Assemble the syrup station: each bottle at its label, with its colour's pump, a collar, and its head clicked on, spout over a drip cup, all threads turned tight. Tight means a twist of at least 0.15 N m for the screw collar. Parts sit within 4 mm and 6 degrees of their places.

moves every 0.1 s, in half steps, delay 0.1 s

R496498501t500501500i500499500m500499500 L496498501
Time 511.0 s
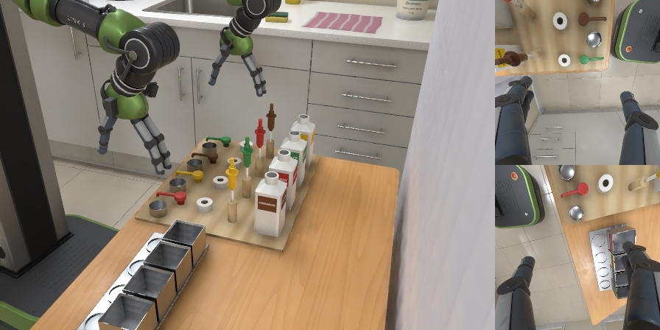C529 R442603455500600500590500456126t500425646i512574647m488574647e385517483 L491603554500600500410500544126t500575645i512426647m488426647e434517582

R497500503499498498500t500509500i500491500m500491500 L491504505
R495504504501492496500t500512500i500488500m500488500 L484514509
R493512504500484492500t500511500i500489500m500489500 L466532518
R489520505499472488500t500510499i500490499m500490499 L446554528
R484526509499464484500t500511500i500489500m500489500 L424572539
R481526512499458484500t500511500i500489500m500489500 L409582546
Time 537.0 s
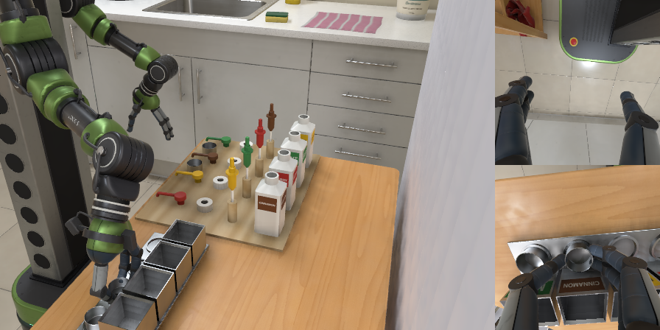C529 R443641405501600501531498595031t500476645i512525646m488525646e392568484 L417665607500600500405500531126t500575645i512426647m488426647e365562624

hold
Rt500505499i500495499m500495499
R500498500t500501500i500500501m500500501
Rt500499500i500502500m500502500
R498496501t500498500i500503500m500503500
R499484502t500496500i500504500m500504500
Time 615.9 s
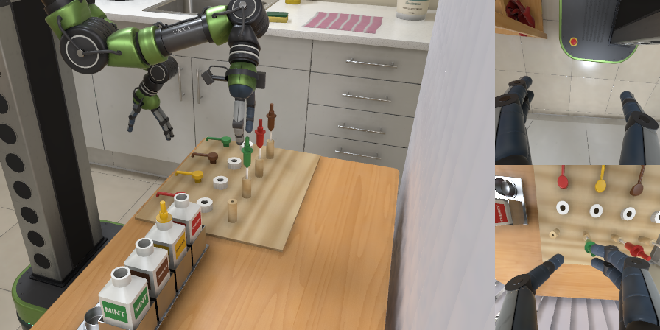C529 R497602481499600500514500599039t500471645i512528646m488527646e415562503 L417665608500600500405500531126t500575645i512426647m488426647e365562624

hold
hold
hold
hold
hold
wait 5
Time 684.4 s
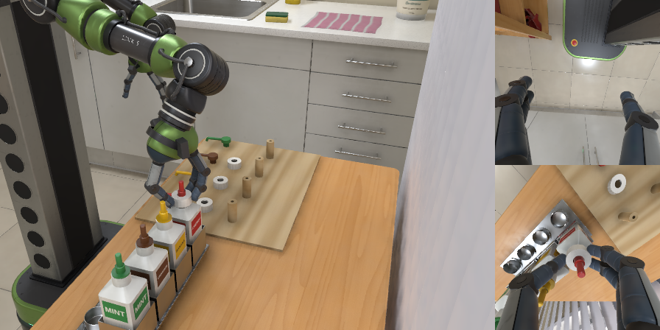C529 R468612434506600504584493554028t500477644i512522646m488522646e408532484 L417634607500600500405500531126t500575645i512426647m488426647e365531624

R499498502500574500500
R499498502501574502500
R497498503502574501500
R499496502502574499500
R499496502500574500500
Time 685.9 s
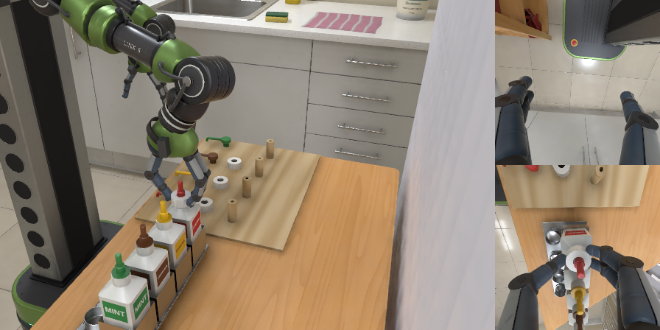C529 R468612434506600498597493477028t500476644i512521646m488522646e414527477 L417634607500600500405500531126t500575645i512426647m488426647e365531624

R498494501499492498500t500499500i500501500m500501500
R500496500500488500500t500498500i500502500m500502500
R500496500500476500500t500497500i500503500m500503500
R500498500500462500500t500496500i500504500m500504500
R498498501500440500500t500495500i500506500m500505500
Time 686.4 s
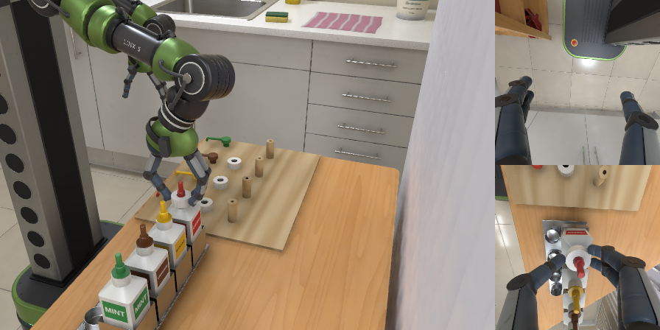C529 R468611434507600499599493485034t500473645i512524646m488525647e413528478 L417634607500600500405500531126t500575645i512426647m488426647e365531624

R498498501500420500500i500505500
R498500501500406500500
R498498501498402501500
R498498499498408501500t500500501
R496496499498418501500
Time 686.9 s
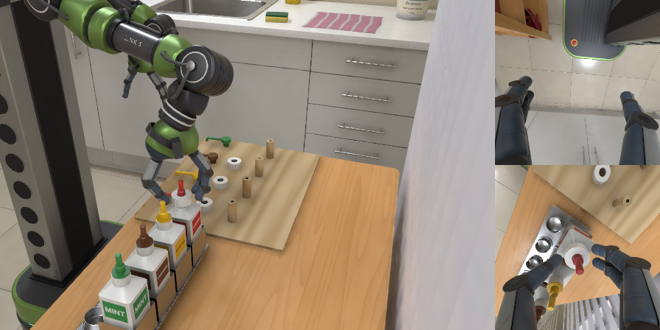C529 R468611434507600504591493541043t500469645i512529646m488530647e410531482 L417634607500600500405500531126t500575645i512426647m488426647e365531624

R498484501498444501500i500501501
R499466504498468501500i500501500
R503444516498482499500
R505428532499482498500
R511436551498476499500
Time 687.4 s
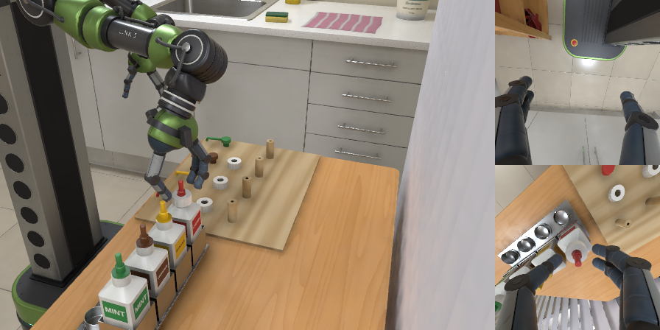C529 R469607434505600505573493568044t500469646i512530646m488530647e405534486 L417634607500600500405500531126t500575645i512426647m488426647e365531624

R513458567498468501500
R518492582498460501500
R523520593498454501500
R524538601498452499500
R524544603496450499500
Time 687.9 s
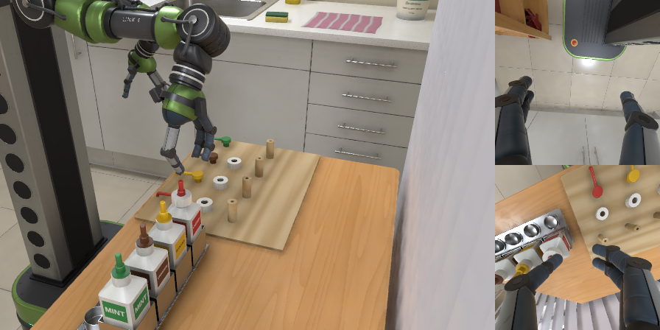C529 R472601450504600504553494584044t500469646i512530646m488530647e400537494 L417634608500600500405500531126t500575645i512426647m488426647e365531624

R522546604498450499500
R524546603498450499500
R525546605498450499500
R525546605498450499500
R525546605498448501500
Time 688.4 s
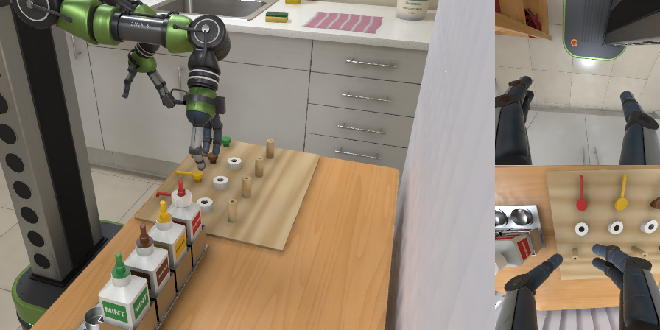C529 R477610468503600503525497597044t500469646i512530646m488530647e397539501 L417634608500600500405500531126t500575645i512426647m488426647e365531624

R524546603498448501500
R524546603498448501500
R524546603498450499500
R525546605499450498500
R525546605500450500500
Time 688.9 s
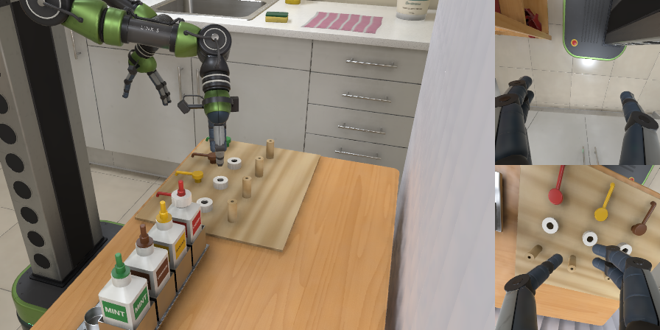C529 R483619489501600501489499599044t500469646i512530646m488530647e397538506 L417634608500600500405500531126t500575645i512426647m488426647e365531624

R524546603500450500500
R522546604498450501500
R523544600500452500500
R521540594500454500500
R516532575500464500500
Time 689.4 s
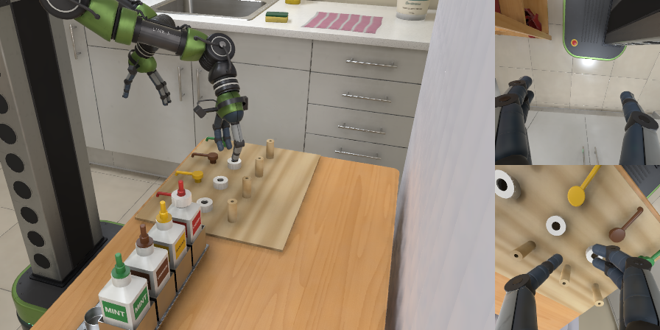C529 R488630512500600500453500588044t500469646i512530646m488530647e403536511 L417634608500600500405500531126t500575645i512426647m488426647e365531624

R510522555500472500500
R505512532
hold
hold
hold
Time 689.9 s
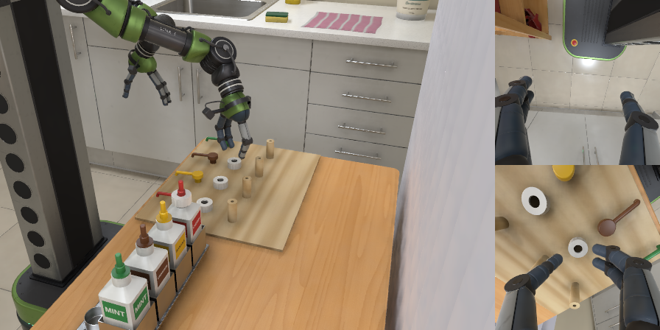C529 R491634521500600500440500580044t500469646i512530646m488530647e408534515 L417634608500600500405500531126t500575645i512426647m488426647e365531624

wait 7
R499498496
hold
hold
hold
hold
R498508499
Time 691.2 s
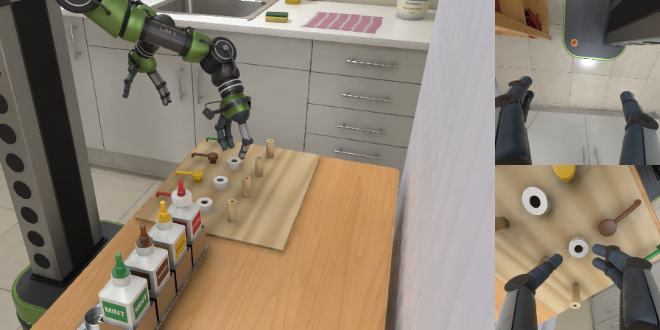C529 R491634521500600500440500580044t500469646i512530646m488530647e408534515 L417634608500600500405500531126t500575645i512426647m488426647e365531624

R498518499
R499532498
R499542498
R500540500
R498534501
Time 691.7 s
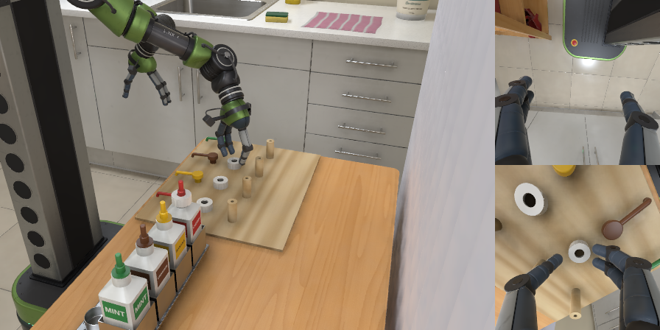C529 R491639520500600500440500580044t500469646i512530646m488530647e412532516 L417634608500600500405500531126t500575645i512426647m488426647e365531624

hold
hold
R496502499
hold
hold
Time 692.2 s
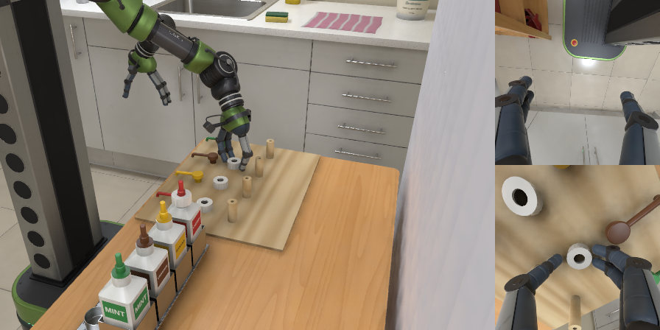C529 R491643521500600500440500580044t500469646i512530646m488530647e418529518 L417634608500600500405500531126t500575645i512426647m488426647e365531624

hold
R500500500t500506500i500492500m500495500
Ri500490500
Rt500506500i500496500m500495500
Rt500506500i500495500m500495500
Rt500501500i500500501m500495500
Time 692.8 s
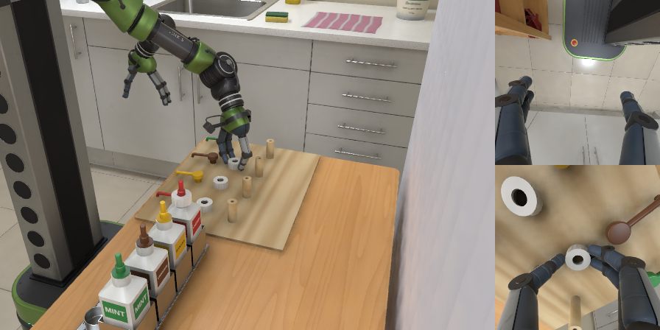C529 R491643521500600500440500580034t500474646i512523646m488526647e419529518 L417634608500600500405500531126t500575645i512426647m488426647e365531624

R498498499t500504499i500496499m500497499
R497488497t500507497i500494498m500495498
R495474489t500510496i500492497m500494497
R488460468m500494498
R481452441500502500500t500510497i500491498m500493498
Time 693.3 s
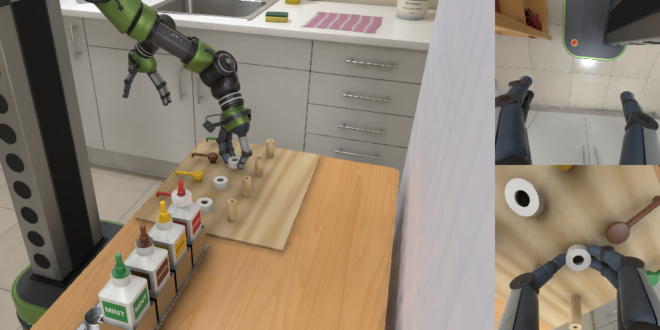C529 R491642520500600500440500580029t500476645i512522646m488523646e416530517 L417634608500600500405500531126t500575645i512426647m488426647e365531624

R472444412
R468440391500504500500t500510497i500490497m500491498
R466436379t500512497i500489497m500490498
R465434373500504500500
R465432373501504502500
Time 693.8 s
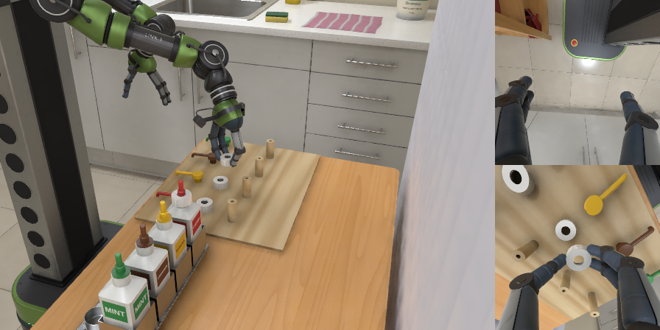C529 R487632506500600500441500581028t500477645i512522646m488523646e398538509 L417634608500600500405500531126t500575645i512426647m488426647e365531624

R463432373501504502500
R465432373500504500500
R465434373500504500500
R465432373500504500500
R465434373
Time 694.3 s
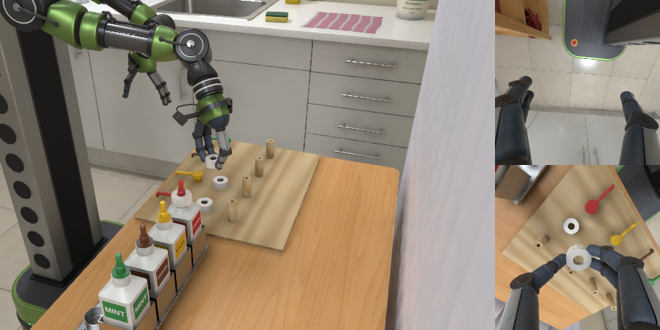C529 R480619480499600501443499582028t500477645i512522646m488523646e387541504 L417634608500600500405500531126t500575645i512426647m488426647e365531624

R465432373500504500500
R465434373
R465434375498504501500
R465436375499504502500
R465448375499504502500
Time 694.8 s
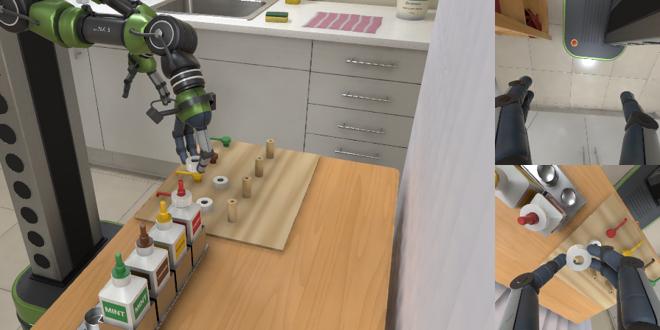C529 R473604452500600502445498584028t500477645i512522646m488523646e384541500 L417634608500600500405500531126t500575645i512426647m488426647e365531624

R465462375501504502500
R465478375500504500500
R467486381500504500500
R471492402
R478496427
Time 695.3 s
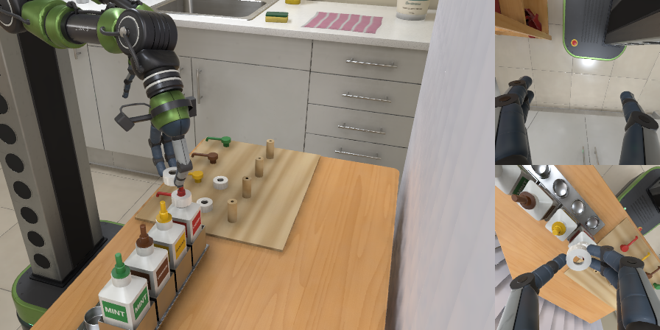C529 R466597427499600503448497585028t500477645i512522646m488523646e389540493 L417634607500600500405500531126t500575645i512426647m488426647e365531624

R488496458498502501500
hold
R496498495
hold
hold
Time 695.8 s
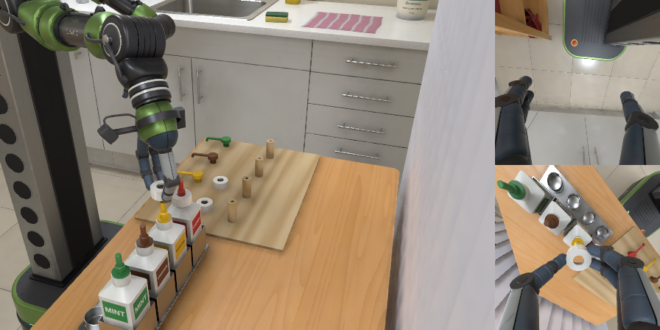C529 R463596417498600503449497586028t500477645i512522646m488523646e391538489 L417634607500600500405500531126t500575645i512426647m488426647e365531624

hold
hold
R499498502
R499498504
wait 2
Ri500488496m500490497
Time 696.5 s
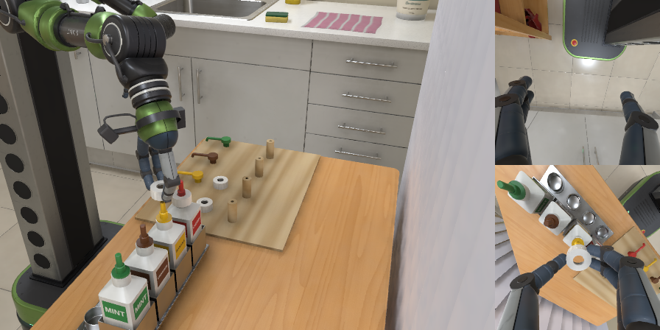C529 R463596417498600502449497586028t500477645i512522646m488523646e391538489 L417634607500600500405500531126t500575645i512426647m488426647e365531624

hold
hold
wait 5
R496508501
R496522501
R496540501
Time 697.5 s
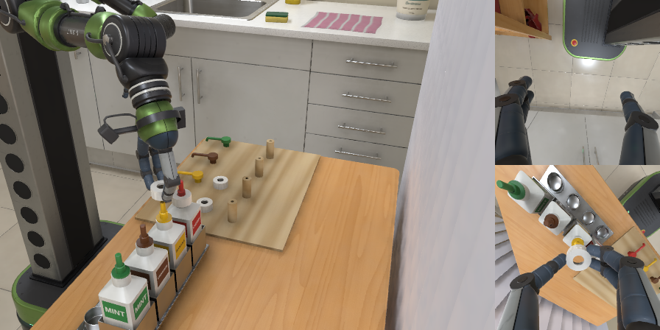C529 R463597417498600502449497586028t500477645i512522646m488523646e391538489 L417634607500600500405500531126t500575645i512426647m488426647e365531624

R496550501
R497550503
R499542502
R499530502
R498520501
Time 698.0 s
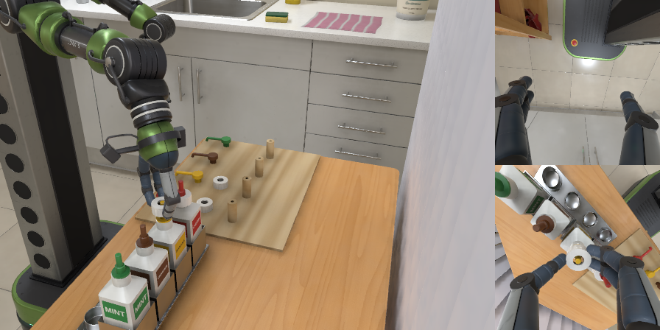C529 R463605417498600502449497586028t500477645i512522646m488523646e391538489 L417634607500600500405500531126t500575645i512426647m488426647e365531624

R498514501
R498512501
hold
hold
hold
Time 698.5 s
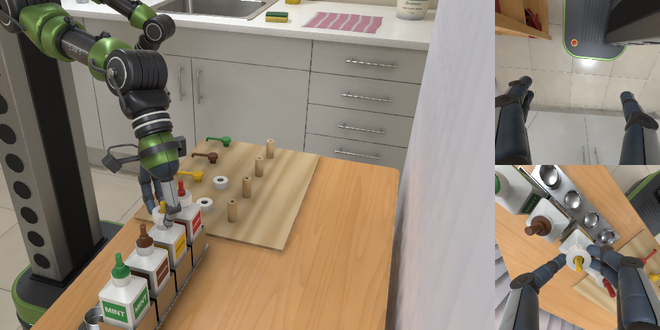C529 R463609417498600502449497586028t500477645i512522646m488523646e392538488 L417634607500600500405500531126t500575645i512426647m488426647e365531624

hold
R499498502499512498500t500513496i500487496m500489497
R498498501499526498500
R499500502500548500500
R498500501500568500500
R497500503501594502500
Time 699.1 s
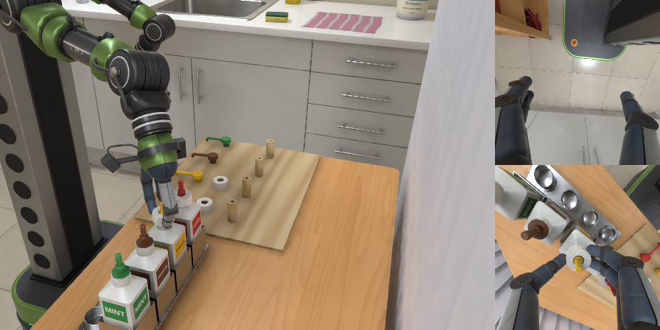C529 R463610417499600503459497591028t500477645i512522646m488523646e392538488 L417634607500600500405500531126t500575645i512426647m488426647e365531624

R496500501500616500500
R498500501500630500500
R498500501500636500500
R498498501502636499500
R498498501504638499500
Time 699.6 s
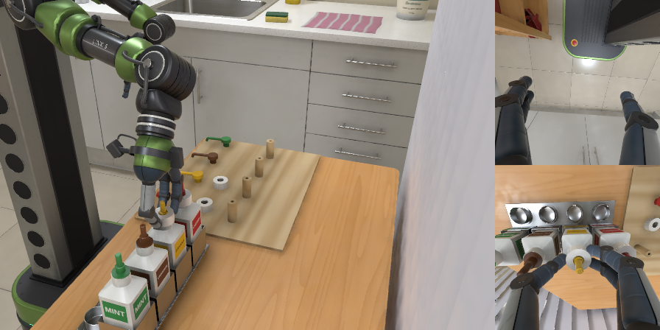C529 R463610418502600504534496594028t500477645i512521646m488523646e401535484 L417634607500600500405500531126t500575645i512426647m488426647e365531624

R498498501503638497500
R497498503503638497500
R497498503501638498500
R497498505502638499500
R499498502502638499500
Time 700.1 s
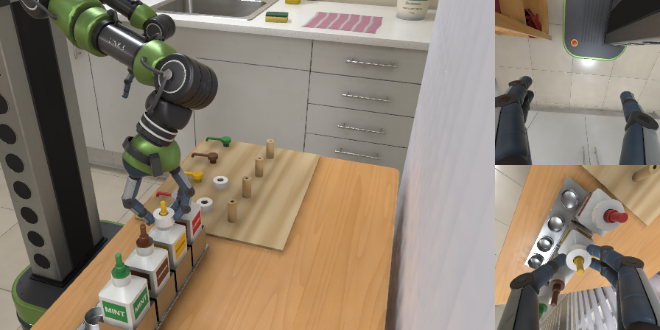C529 R463610418507600501593493535028t500477645i512521646m488523646e412527474 L417634607500600500405500531126t500575645i512426647m488426647e365531624

R499498502502638499500
R499498504502638499500
R499498504502638499500
R501500504503638497500
R501500502501638498500
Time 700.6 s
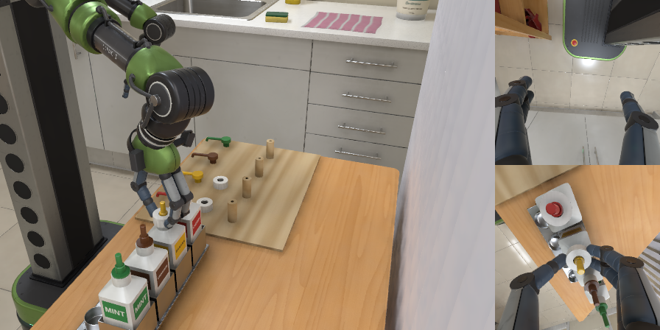C529 R463610418504600494577493436028t500477645i512522646m488523647e415521465 L417634607500600500405500531126t500575645i512426647m488426647e365531624

R501500502501638498500
R501498502501638498500
R501500502501638498500
R502500501499640498500
R502498499499640498500
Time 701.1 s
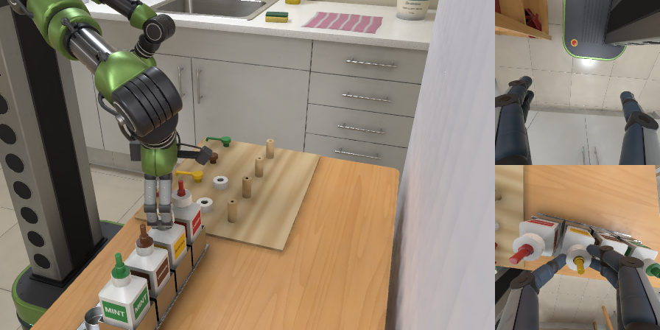C529 R463611418498600493492493401028t500477645i512522646m488523647e408525465 L417634607500600500405500531126t500575645i512426647m488426647e365531624

R502498499499640496500
R500498500499638496500
R500500500497638497500
R500500500498638499500
R500500500498636499500
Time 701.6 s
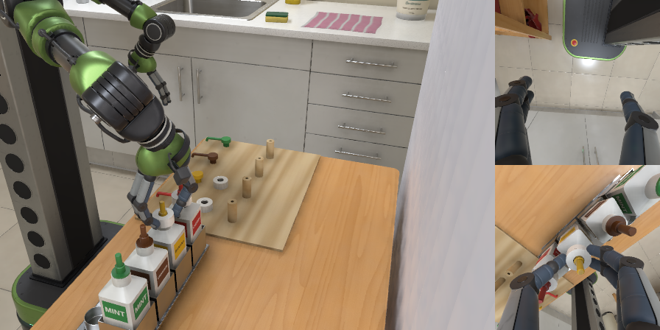C529 R463611418493600497414492449028t500477645i512521646m488523647e398533475 L417634607500600500405500531126t500575645i512426647m488426647e365531624

R500498500497624497500
R500498500495606497500
R500498500496578499500
R498500499498554499500
R498498499498530499500
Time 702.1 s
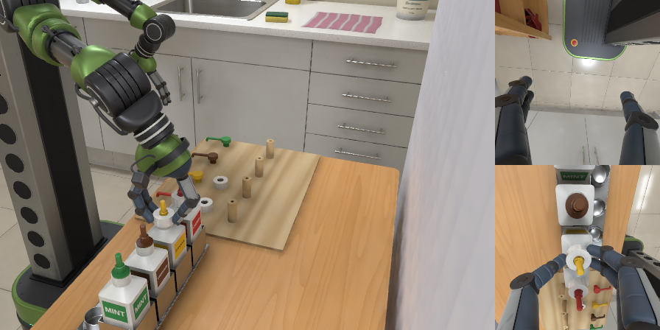C529 R463611418493600503404492528028t500477645i512522646m488523647e393537483 L417634607500600500405500531126t500575645i512426647m488426647e365531624

R498498501
R499498502498506501500
hold
hold
hold
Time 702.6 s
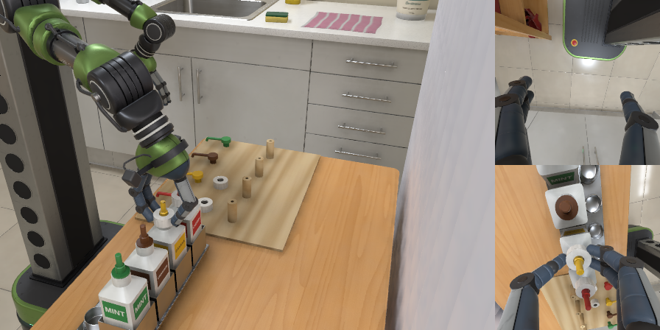C529 R463611418494600503409493540028t500477645i512522646m488523647e392537485 L417634607500600500405500531126t500575645i512426647m488426647e365531624

R498498501500496500500t500506498i500493498m500494498
R498498501500490500500t500501500i500499500m500499500
R498498501500478500500t500499500i500502500m500502500
R499498502500462500500t500498500i500503500m500503500
R499498502500440500500t500496500i500504500m500504500
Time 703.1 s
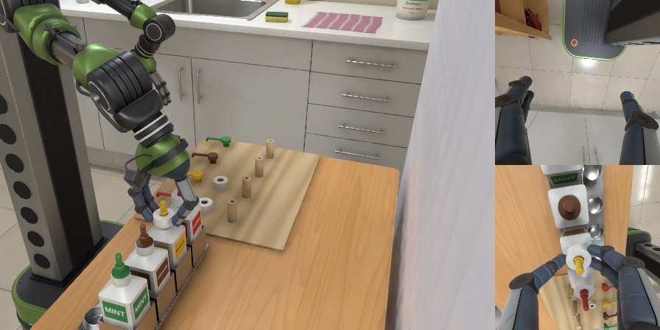C529 R463611418494600502406493534031t500476645i512523647m488524647e392537484 L417634607500600500405500531126t500575645i512426647m488426647e365531624

R499498502500420500500t500496500m500504500
R499498502500394500500t500497500
R499496502500376500500i500502500
R501496504502362499500t500499500i500502500
R501496504502356499500
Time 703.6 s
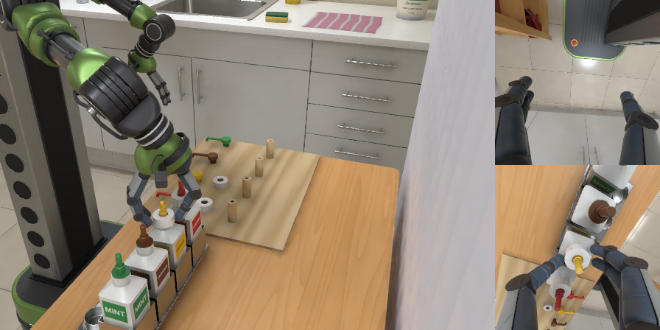C529 R463611418493600497405492470039t500471645i512527647m488528647e395535479 L417634607500600500405500531126t500575645i512426647m488426647e365531624

R499496504502354499500
R499496502502354499500
R497496503502354499500
R497496503502354501500
R497496505502354501500
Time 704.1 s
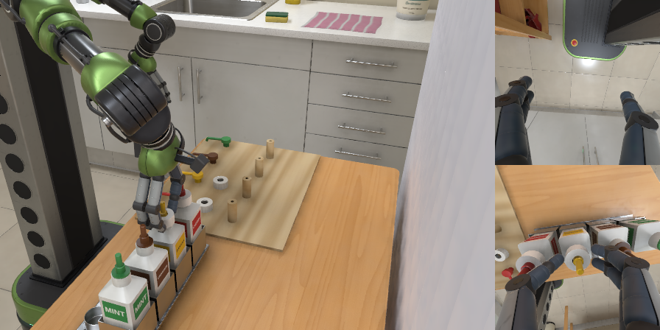C529 R463611418498600492465492407040t500471645i512528647m488529647e404528468 L417634607500600500405500531126t500575645i512426647m488426647e365531624

R497496505502354501500
R495496504502354501500
R497496503501354502500
R496496501501354502500
R496498501499354502500
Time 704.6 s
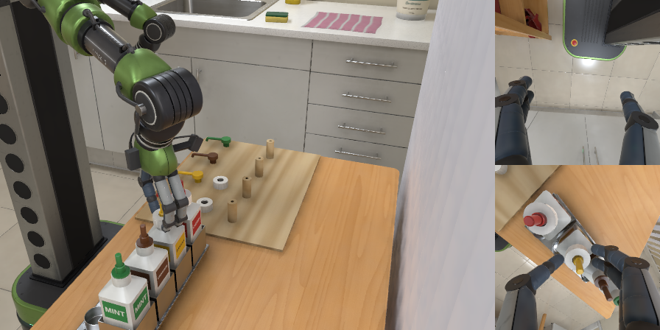C529 R463611418506600495569492428040t500471645i512528647m488529647e414521464 L417634607500600500405500531126t500575645i512426647m488426647e365531624

R496498501499354502500
R496498501499354502500
R498498501499354502500
R498498499499354502500
R498498501498354501500
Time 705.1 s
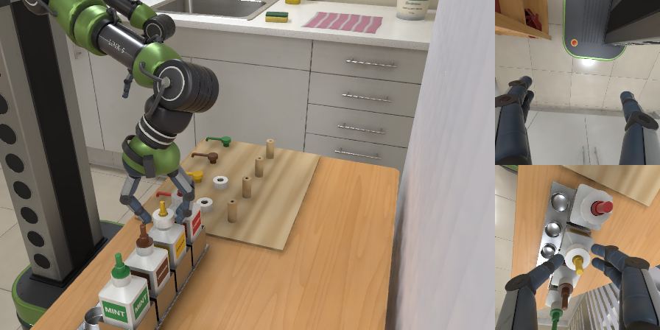C529 R463611418508600502597492521040t500471645i512528647m488529647e413525471 L417634607500600500405500531126t500575645i512426647m488426647e365531624

R498498501498354501500
R498498501498354501500
R500498500498354501500
R500498500498354499500
R500498500498356499500
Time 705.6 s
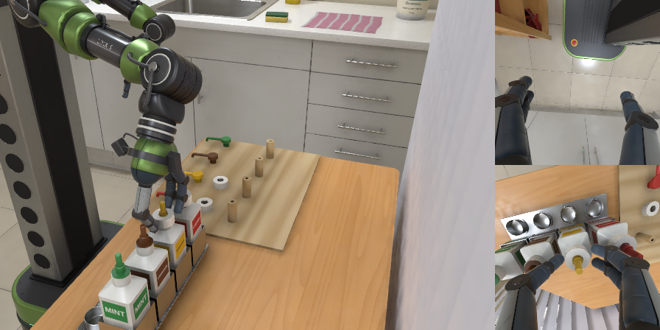C529 R463611418502600508533492594040t500471645i512528647m488529647e403533481 L417634607500600500405500531126t500575645i512426647m488426647e365531624

R500498500497372497500
R499496498497392497500
R499496498497422497500
R499498498498446499500
R498500501499470498500
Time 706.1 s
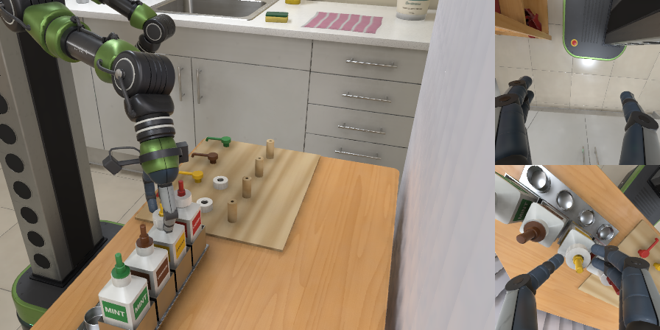C529 R463610417497600506457493590040t500471645i512528647m488529647e394537486 L417634607500600500405500531126t500575645i512426647m488426647e365531624

hold
R499498502
R499498502500498500500
hold
hold
hold
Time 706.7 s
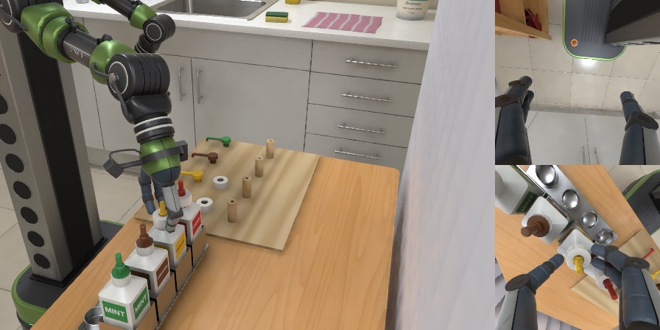C529 R463611417497600506449493586040t500471645i512528647m488529647e393537486 L417634607500600500405500531126t500575645i512426647m488426647e365531624

R498498501500504500500t500504500i500495500m500495500
R498500501500510500500
R498500501500518500500t500504500i500495500m500494500
R498500501500530500500t500504500i500495500m500494500
R498498501500548500500t500502500i500499500m500499500
R498498501500570500500t500505499i500496499m500496499
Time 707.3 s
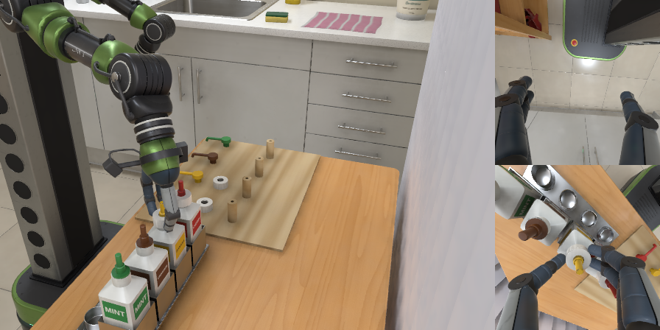C529 R463611417497600506456493590031t500475645i512523647m488523647e394537486 L417634607500600500405500531126t500575645i512426647m488426647e365531624

R497500503500594500500t500511496i500492497m500492497
R496500501500616500500t500515495i500489496m500488496
R496498501498628501500
R496498501498634501500i500489497
R496498501498636501500
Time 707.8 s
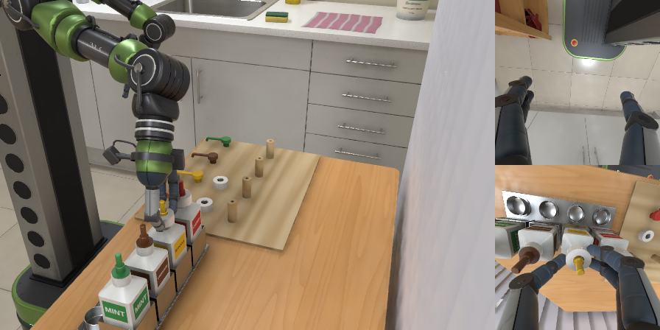C529 R463611418502600508519492598028t500477645i512522646m488522646e399535484 L417634607500600500405500531126t500575645i512426647m488426647e365531624

R497498503499638502500
R499498502499638502500
R499498502501636502500
R497498503501636502500
R497498503501636502500
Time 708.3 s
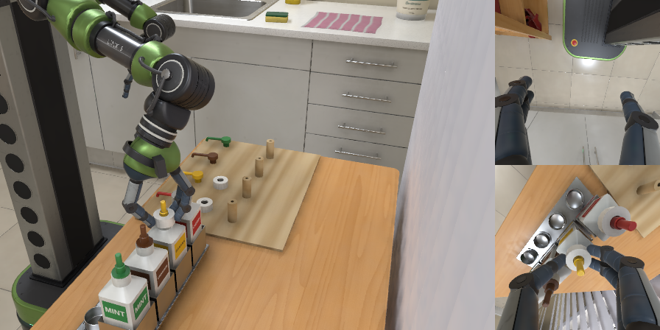C529 R463611418507600502591492541028t500477645i512522646m488522646e410528475 L417634607500600500405500531126t500575645i512426647m488426647e365531624

R497498503501636502500
R499498502501636502500
R499498502502636499500
R499498502502638499500
R499498502502638499500
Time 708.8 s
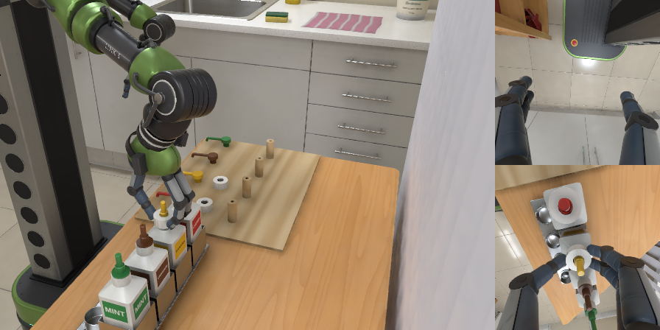C529 R463611418506600496587492450028t500477645i512522646m488522646e416521466 L417634607500600500405500531126t500575645i512426647m488426647e365531624

R499498502502636499500
R499498502502636499500
R501498504502636499500
R501498502502638499500
R501498502502638499500
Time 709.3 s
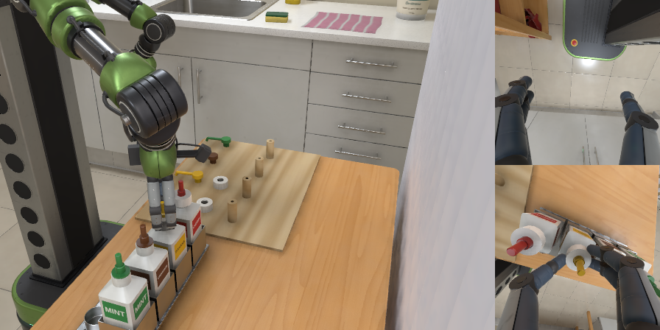C529 R463611418500600492510492401028t500477645i512522646m488522646e410524464 L417634607500600500405500531126t500575645i512426647m488426647e365531624

R499498502502636499500
R499498502500636500500
R501498502499636498500
R501498502499638498500
R500498500499638498500
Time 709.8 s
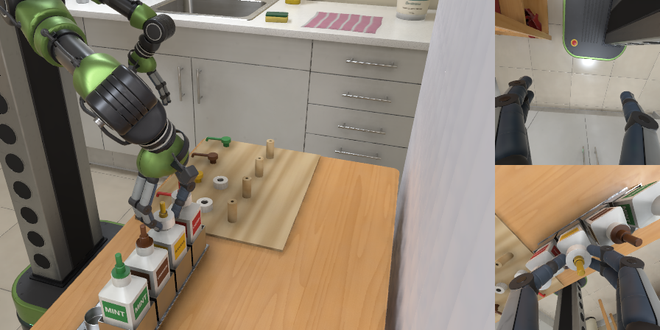C529 R463611418494600495431492428028t500477645i512522646m488522646e400531473 L417634607500600500405500531126t500575645i512426647m488426647e365531624

R498498501499634498500
R498498501498620499500
R501498502497602497500
R501498502498578499500
R501498502499554498500
